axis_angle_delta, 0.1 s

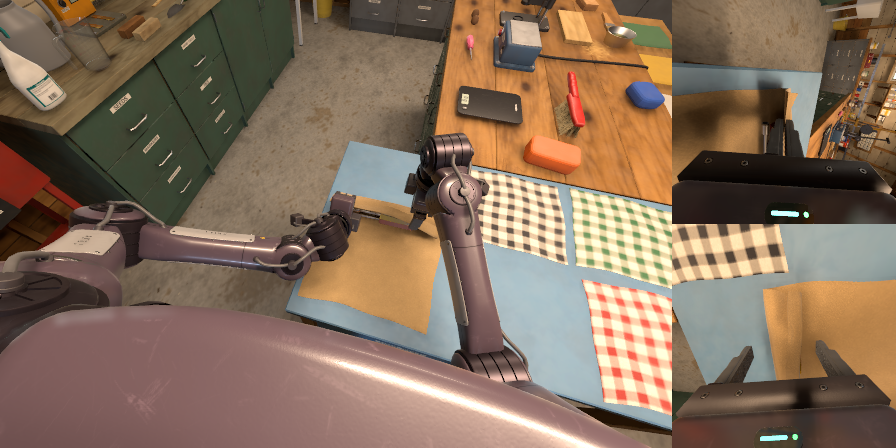R 536 -69 973, 16 0 -99, -99 2 -16, 90. L 520 98 936, 81 -1 -58, 58 -1 81, 2. Base. Camera 123 20 1518, 50 14 -86, 27 -96 0

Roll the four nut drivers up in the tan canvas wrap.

right position: -0.1 -0.1 0.1; rotation: 0.01 -0.97 -0.23 0.4
left position: -0.1 0.0 0.1; rotation: 0.59 -0.81 0.03 0.2; gripper: 0.0
base: 0.0 0.0 0.0
